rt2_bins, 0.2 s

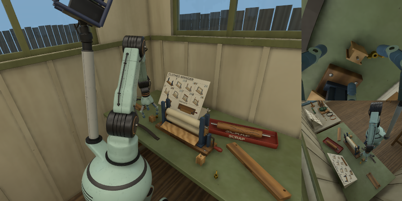R 344 268 88, 10 -1 -99, 99 -1 10, 95, tips 0 -55 147, 48 28 147, -48 28 147. Base. Camera -347 -580 740, 57 68 -45, 74 -67 -8

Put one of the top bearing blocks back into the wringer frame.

0 129 128 115 128 128 129 118 128 134 128 120 123 128 136 123 128 128 128 128
